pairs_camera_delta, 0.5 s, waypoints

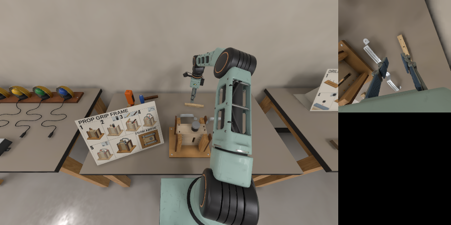R 179 -112 905, 2 65 76, 32 -72 61, 46. Base. Head 0 50. Camera 1502, 0 -64 -77

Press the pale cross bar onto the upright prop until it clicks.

position x=+4 y=+3 z=+73 rotation rx=+0.8 ry=-7.7 rz=-7.5
